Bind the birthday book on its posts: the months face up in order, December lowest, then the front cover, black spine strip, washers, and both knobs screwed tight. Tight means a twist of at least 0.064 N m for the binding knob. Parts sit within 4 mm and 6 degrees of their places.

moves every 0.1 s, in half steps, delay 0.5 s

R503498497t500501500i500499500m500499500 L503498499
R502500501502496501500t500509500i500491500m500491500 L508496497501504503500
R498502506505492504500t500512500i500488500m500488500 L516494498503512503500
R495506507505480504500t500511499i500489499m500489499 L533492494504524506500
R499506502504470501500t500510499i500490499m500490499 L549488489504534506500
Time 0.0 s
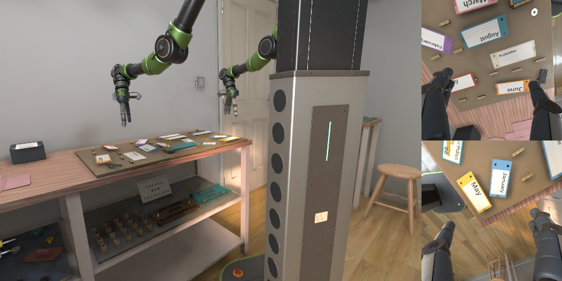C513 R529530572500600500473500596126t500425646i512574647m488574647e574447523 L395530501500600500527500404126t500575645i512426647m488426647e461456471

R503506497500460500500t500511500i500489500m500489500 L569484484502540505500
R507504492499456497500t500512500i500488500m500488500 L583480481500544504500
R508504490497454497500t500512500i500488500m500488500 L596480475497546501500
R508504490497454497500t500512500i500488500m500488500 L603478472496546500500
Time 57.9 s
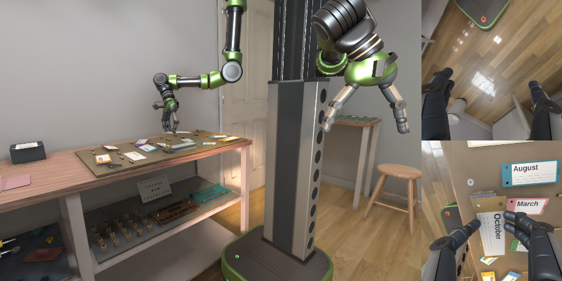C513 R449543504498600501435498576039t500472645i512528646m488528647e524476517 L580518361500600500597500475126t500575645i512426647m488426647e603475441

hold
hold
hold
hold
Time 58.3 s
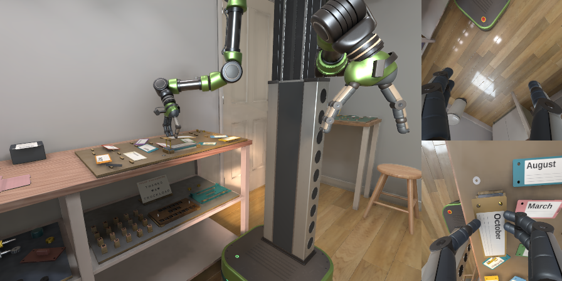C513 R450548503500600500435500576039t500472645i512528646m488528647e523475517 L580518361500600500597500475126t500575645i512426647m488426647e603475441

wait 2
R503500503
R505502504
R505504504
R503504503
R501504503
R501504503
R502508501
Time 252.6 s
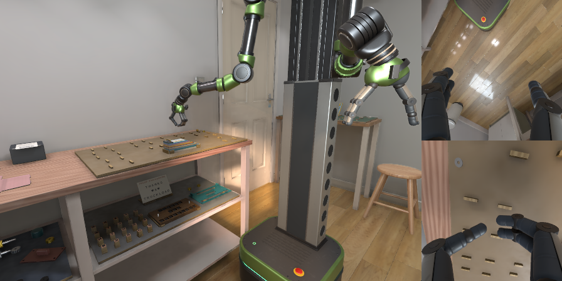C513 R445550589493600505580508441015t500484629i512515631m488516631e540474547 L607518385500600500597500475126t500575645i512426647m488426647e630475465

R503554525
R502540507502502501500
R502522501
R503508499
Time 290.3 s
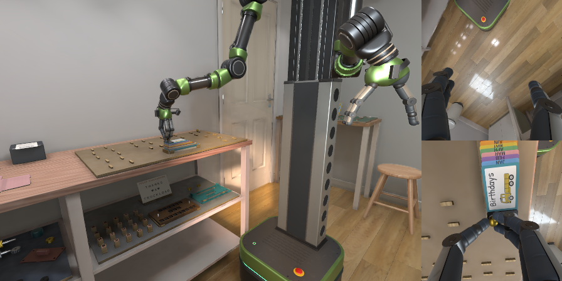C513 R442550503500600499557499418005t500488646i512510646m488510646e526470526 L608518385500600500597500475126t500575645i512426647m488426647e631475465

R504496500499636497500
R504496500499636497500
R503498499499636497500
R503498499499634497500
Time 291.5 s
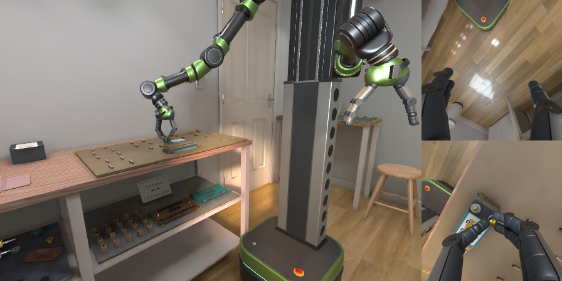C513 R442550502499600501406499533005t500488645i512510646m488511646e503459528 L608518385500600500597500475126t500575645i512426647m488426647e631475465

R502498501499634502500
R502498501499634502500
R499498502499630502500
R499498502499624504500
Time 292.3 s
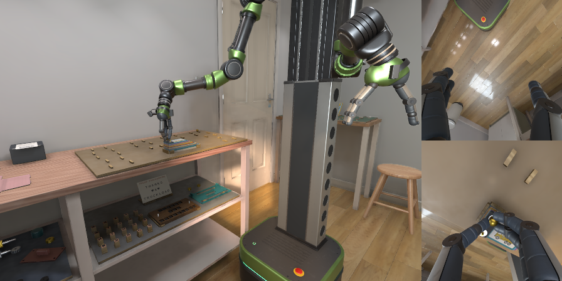C513 R442550502501600501537499593005t500488645i512510646m488511647e530472536 L607518385500600500597500475126t500575645i512426647m488426647e631475465

R502498501
hold
hold
hold
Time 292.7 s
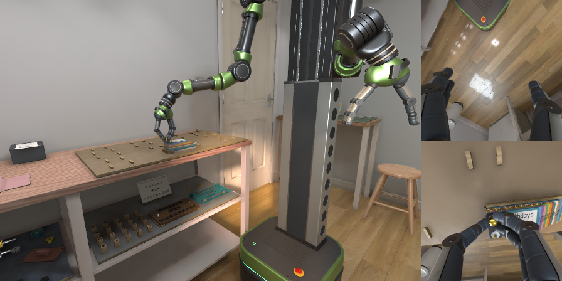C513 R441550502501600500582499558005t500488645i512510646m488511647e536474536 L608518385500600500597500475126t500575645i512426647m488426647e631475465

Rt500507497i500496499m500495498
Rt500502499i500499499m500498499
Rt500499500i500501500m500501500
Rt500498500i500502500m500502500
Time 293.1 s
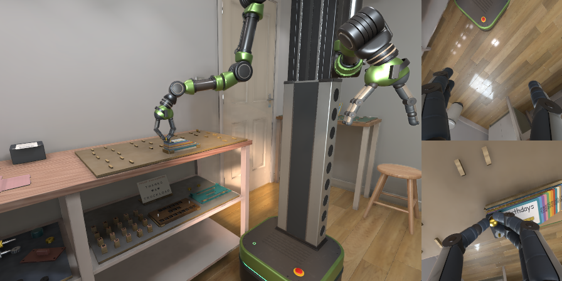C513 R441550502500600500590500544005t500489645i512510646m488511647e537474535 L608518385500600500597500475126t500575645i512426647m488426647e631475465

Rt500497500i500503500m500503500
hold
Rm500502500
hold
R501498503500498500500
R502496501500486500500
R502492501500466500500
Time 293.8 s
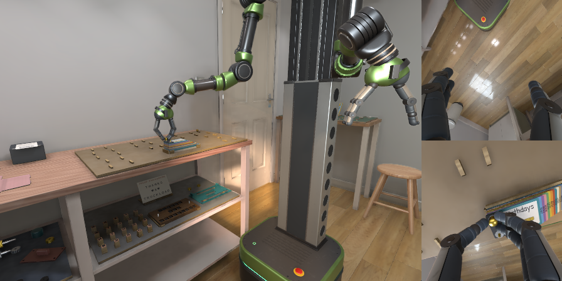C513 R441550502500600500590500544013t500485646i512514647m488514647e537474535 L608518385500600500597500475126t500575645i512426647m488426647e631475465

R502492501500436500500
R502494501500410500500i500501500
R503496499498390499500
R501498498497376501500
R501498498497368501500
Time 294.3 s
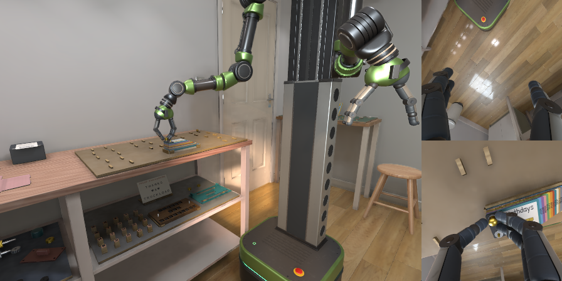C513 R441550502500600501586500551013t500484646i512514647m488515647e537474536 L608518385500600500597500475126t500575645i512426647m488426647e631475465

R500498500497364501500
R502496501498362499500
R504496501500362500500
R504496501500362500500
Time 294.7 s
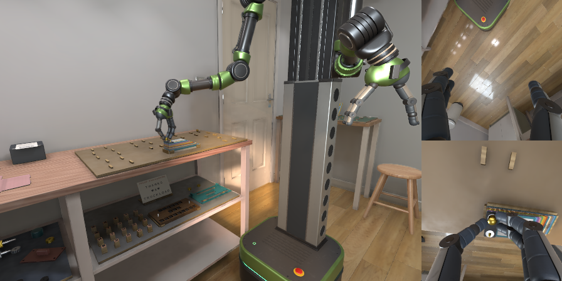C513 R442549502501600501542499591013t500484646i512515647m488515647e531472536 L608518385500600500597500475126t500575645i512426647m488426647e631475465

R506498502501362498500
R506498502501362498500
R503496503501364498500
R503496503501364498500
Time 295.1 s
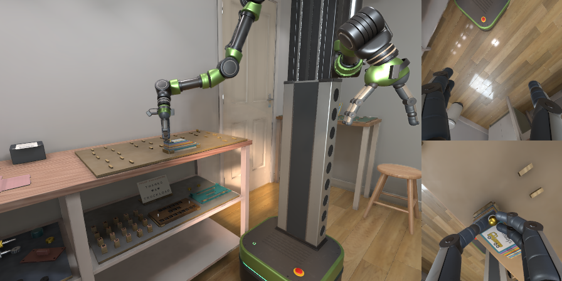C513 R442549502499600500472500596014t500484646i512515647m488515647e521469535 L607518385500600500597500475126t500575645i512426647m488426647e631475465

R503496503503364499500
R504496501503362499500
R504496501501362498500
R502498501500364500500
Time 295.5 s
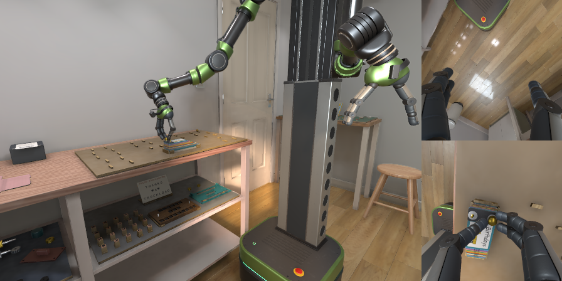C513 R442549502499600500410499545014t500484646i512515647m488515647e506461530 L607518385500600500597500475126t500575645i512426647m488426647e631475465

R501498503500364500500
R501498503502364501500
R501498503502362501500
R501498503502362501500
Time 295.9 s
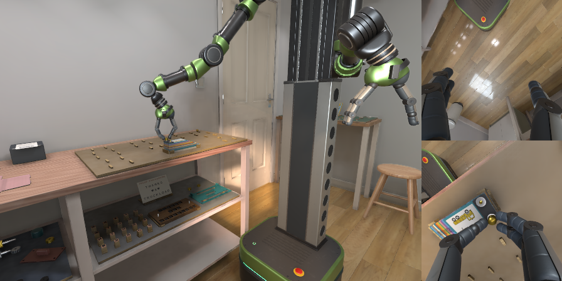C513 R442549502500600500411499455014t500484646i512515647m488515647e500455521 L607518385500600500597500475126t500575645i512426647m488426647e631475465

R501498503502364501500
R501498503501364503500
R501498503501364503500
R502498501501362503500
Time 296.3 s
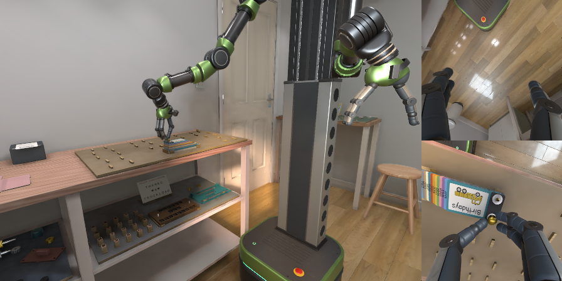C513 R442549502500600499472499404014t500484646i512515647m488515647e510462520 L608518385500600500597500475126t500575645i512426647m488426647e631475465

R500498500499364502500
R500498500499368502500
R500498500499376502500
R500500500499388502500
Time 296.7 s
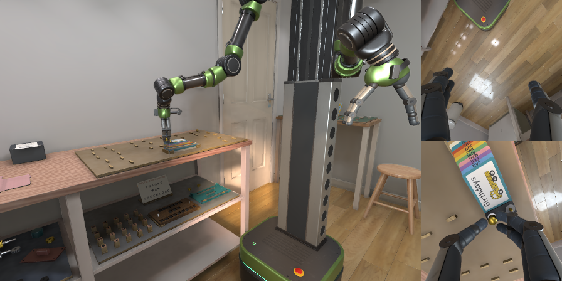C513 R441549503501600499542499409014t500484646i512515647m488515647e521467524 L608518385500600500597500475126t500575645i512426647m488426647e631475465

R500504500499412502500
R499506502499440504500
R500504500499466502500
hold
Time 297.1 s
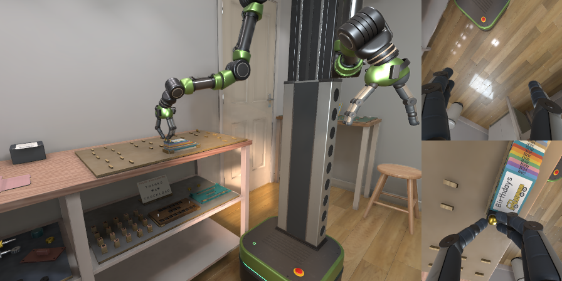C513 R442549502501600500595499468014t500484646i512515647m488515647e533472531 L608518385500600500597500475126t500575645i512426647m488426647e631475465

R502500501
Rt500505500i500495500m500494500
hold
Rt500505500i500495500m500494500
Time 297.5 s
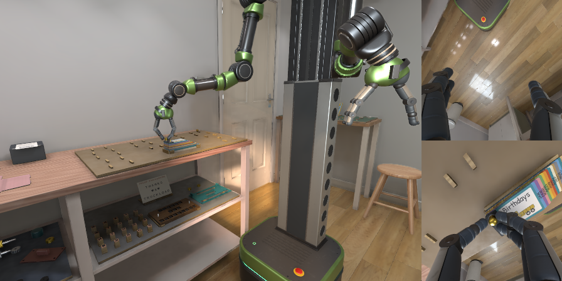C513 R441550502500600500598500519014t500484646i512515647m488515647e537474535 L608518385500600500597500475126t500575645i512426647m488426647e631475465

Rt500502499i500499499m500498499
Rt500505497i500497498m500496498
Rt500508496i500494497m500494497
Rt500509496i500493497
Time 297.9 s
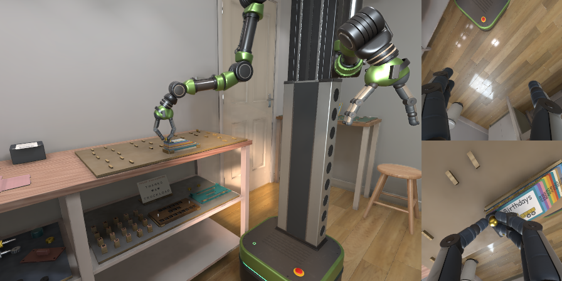C513 R441550502500600500598500521008t500487646i512513647m488512647e537474535 L608518385500600500597500475126t500575645i512426647m488426647e631475465

hold
Ri500494498m500494497
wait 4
R501496503
hold
hold
hold
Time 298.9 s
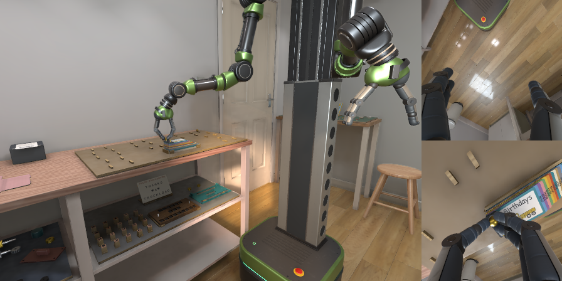C513 R441550502500600500598500521005t500488645i512512646m488510646e537474535 L608518385500600500597500475126t500575645i512426647m488426647e631475465

R504498501500522500500
R504498501500548500500
R503498503500580500500
R502498505500602500500
R502498505502618501500
R502498505502628501500
R503498503502634501500
R503498503502636501500
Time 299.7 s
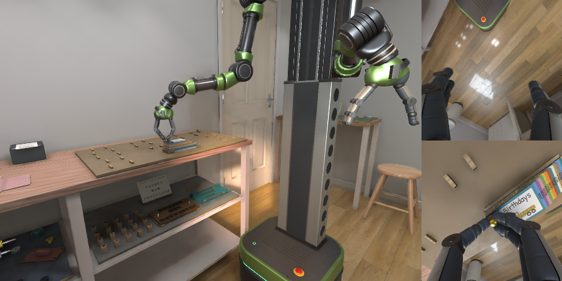C513 R441550502501600500600499504005t500488645i512511646m488510646e536473534 L608518385500600500597500475126t500575645i512426647m488426647e631475465

R503496503502634501500
R504496501502634501500
R504496501502634501500
R504496501501634498500
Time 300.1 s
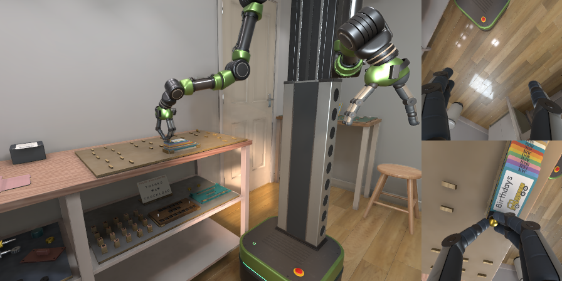C513 R441550503501600499579499439005t500488645i512511646m488510646e529471528 L608518385500600500597500475126t500575645i512426647m488426647e631475465

R504496501501634498500
R504496500501634498500
R503496499500634500500
R503496499500634500500
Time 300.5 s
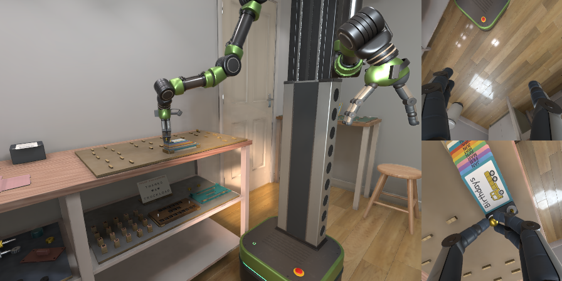C513 R442550503500600499510499401005t500488645i512511646m488510646e515465522 L608518385500600500597500475126t500575645i512426647m488426647e631475465

R503496499498634499500
R503496499498634499500
R503496499498634499500
R503496499498634499500
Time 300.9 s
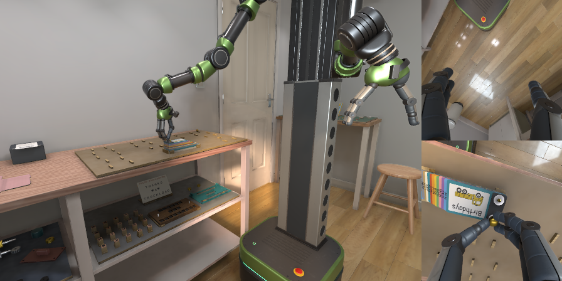C513 R442550503500600500435500424005t500488645i512511646m488510646e502457520 L607518385500600500597500475126t500575645i512426647m488426647e631475465

R502496501498634499500
R500498500498634499500
R501498498498634499500
R501498498498634499500
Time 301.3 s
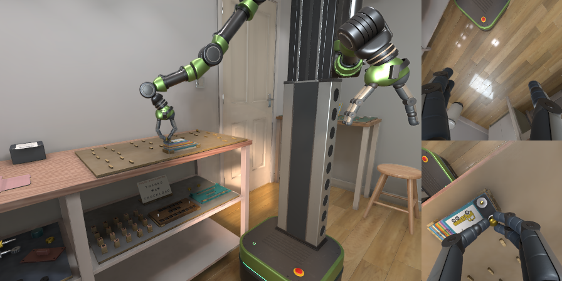C513 R442550502499600500400499494005t500488645i512511646m488510646e500456525 L608518385500600500597500475126t500575645i512426647m488426647e631475465

R502496501500634500500
R502496501500634500500
R502498501499634502500
R502498501499634502500
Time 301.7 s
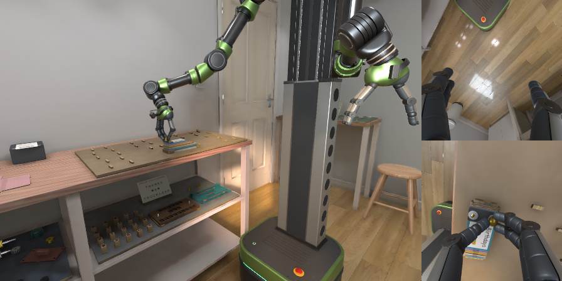C513 R442550502500600500426499568005t500488645i512511646m488510646e510463532 L608518385500600500597500475126t500575645i512426647m488426647e631475465

R501498503499630502500
R501498503499626502500
R501498503499612502500
R502498501501592503500
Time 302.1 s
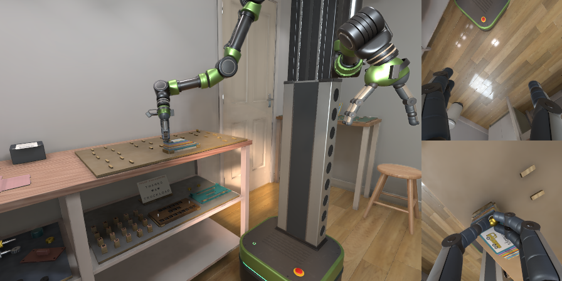C513 R442550502501600501498499600005t500488645i512511646m488510646e524470535 L608518385500600500597500475126t500575645i512426647m488426647e631475465

R502498501501562503500
R501498503501534503500
hold
hold
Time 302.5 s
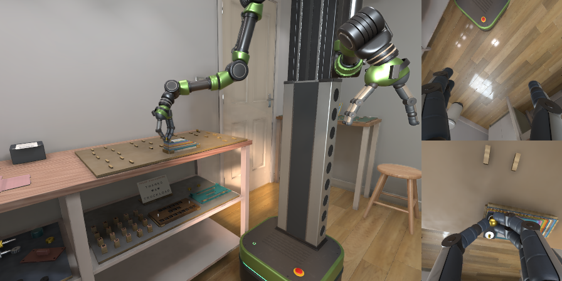C513 R441550502501600500569499573005t500488645i512511646m488510646e535473536 L608518385500600500597500475126t500575645i512426647m488426647e631475465

hold
R502498501m500495499
Rt500504498i500498499m500498499
Rt500499500i500501500m500500499
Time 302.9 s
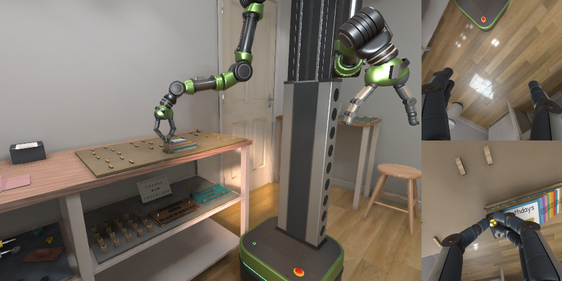C513 R441550502500600499590500544005t500488645i512511646m488510646e537474536 L608518385500600500597500475126t500575645i512426647m488426647e631475465

Rt500498500i500502500m500501500
Rt500497500i500503500m500503500
hold
hold
Rt500499500m500502500
